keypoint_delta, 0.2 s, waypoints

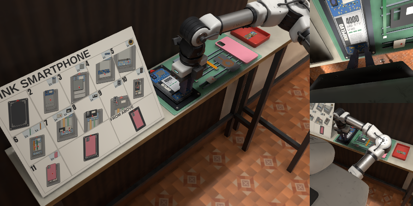R 107 744 754, -3 100 2, 76 0 65, 19. Base. Camera 783, 0 74 68, 100 -1 0

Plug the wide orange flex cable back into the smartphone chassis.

R529496537505500491505500491 B500500500
